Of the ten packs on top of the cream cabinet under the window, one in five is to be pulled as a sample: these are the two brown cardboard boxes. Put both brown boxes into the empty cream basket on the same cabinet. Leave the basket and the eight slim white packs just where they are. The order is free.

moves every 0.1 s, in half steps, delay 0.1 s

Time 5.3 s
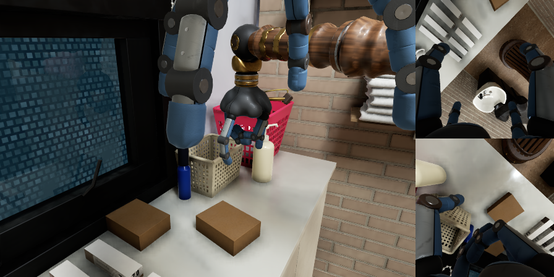C520 R521575419501600500430500428122t500426679i474500610m500567679r512500640e584507336 L511510311500600500556500583196t500610679i610500679m500390679r390500679e533468213

R445574458501504503500r507500488
R451574463499504502500
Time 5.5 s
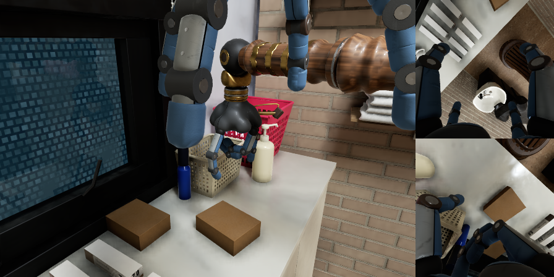C520 R514583414501600500429501430122t500426679i473500610m500567679r512500639e584512336 L511510311500600500556500583196t500610679i610500679m500390679r390500679e533468213

R455570468r507500488
R466558477
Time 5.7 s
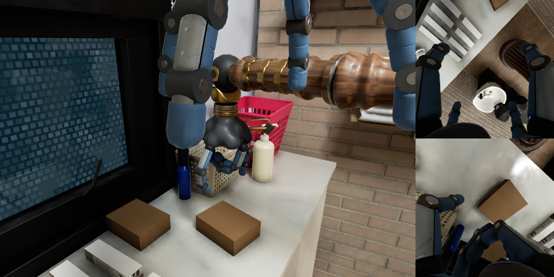C520 R510590411501600500428501431122t500426679i473500610m500567679r513500639e584514337 L511510311500600500556500583196t500610679i610500679m500390679r390500679e533468213

R478540485
R493520492r507500488
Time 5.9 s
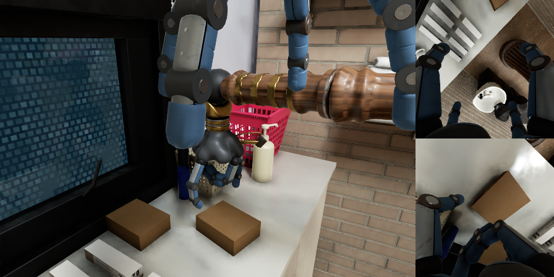C520 R505597408501600500428501431122t500426679i473500610m500567679r513500639e584518339 L511510311500600500556500583196t500610679i610500679m500390679r390500679e533468213

R502506496
hold
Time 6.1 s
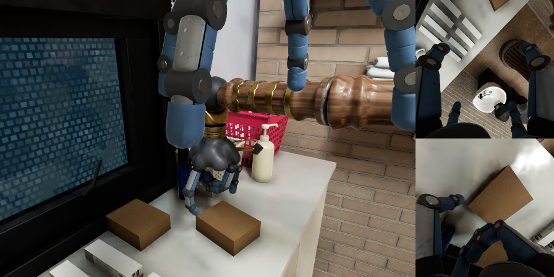C520 R504600407501600500428500431122t500426679i473500610m500567679r513500639e584519339 L511510311500600500556500583196t500610679i610500679m500390679r390500679e533468213

Rr507500488
hold
